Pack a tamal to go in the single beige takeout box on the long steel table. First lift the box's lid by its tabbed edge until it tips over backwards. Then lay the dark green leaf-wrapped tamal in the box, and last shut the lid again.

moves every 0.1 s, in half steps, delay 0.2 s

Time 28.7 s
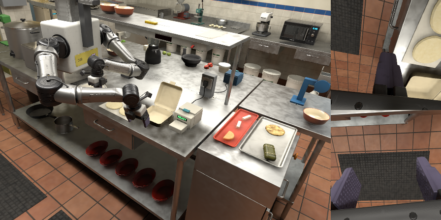C530 R473661483517595526585499448083e384612463 L412658553500600500554500584000e465639608

R418516410494530515500
R419516407494532513500
R417516408494532513500
R417518408494530513500e437484490
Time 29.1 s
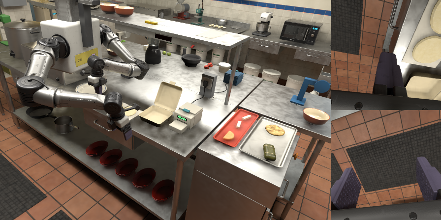C530 R458664465512597519573504432083e372611460 L412658553500600500554500584000e465639608

R417518408493530511500
R419514407492532509500
R417514408493534511500
R418516410492532509500
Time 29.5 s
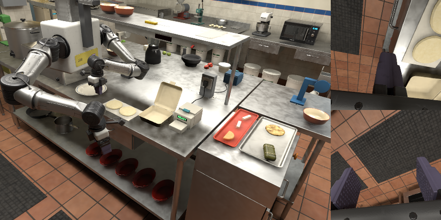C530 R437668442508599511552506414083e356608457 L412658553500600500554500584000e466639608

R420516409491532510500
R423514410491530510500
R428514419492528507500
R442512435493522504500
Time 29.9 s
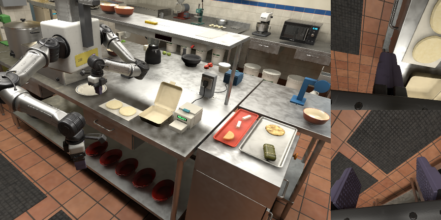C530 R422671425503600505532504405083e349608457 L412658553500600500554500584000e466639608

R459508455495516504500
R482502479496508501500
R496500493
hold
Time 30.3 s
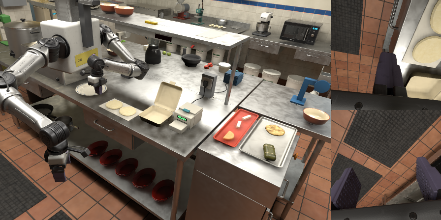C530 R411673412500600500517500401083e345608457 L412658553500600500554500584000e466639608

hold
hold
B503500504
B507499512
B512497521
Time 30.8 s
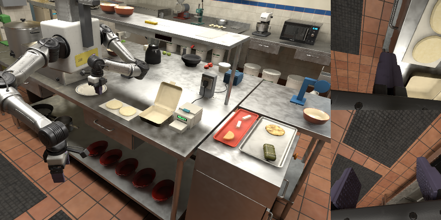C530 R411673412500600500517500401083e345608457 L412658553500600500554500584000e466639608

B518495529
B523494537
B528493545
B532490553
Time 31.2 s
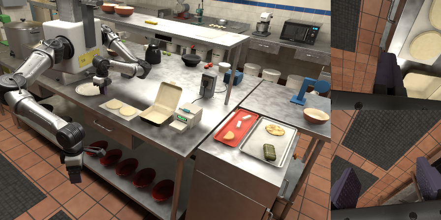C530 R429674412500600500524500403083e358608453 L420658553500600500548500588000e469639611

B536487559
B540484565
B544480570
B546476574
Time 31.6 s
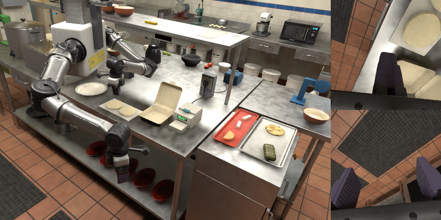C530 R473673415500600500539500408083e393608445 L441658553500600500533500594000e479639618

B547472577
B547469579
B546465581
B545461583
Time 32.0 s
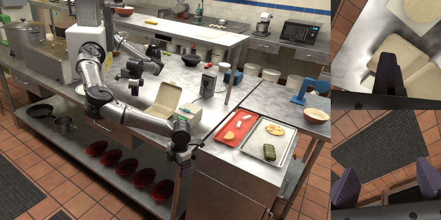C530 R530673427500600500559500419083e444608438 L468658554500600500511500599000e490639626

B542459582
B539457580
B535456578
B530456576
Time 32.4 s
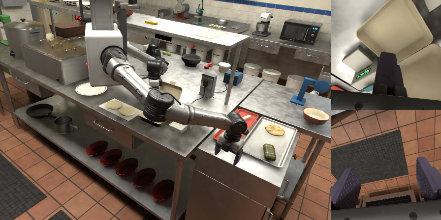C530 R585673449500600500577500437083e500608439 L494658556500600500486500599000e498639632

B526458572
B522460567
B518463562
B514466556
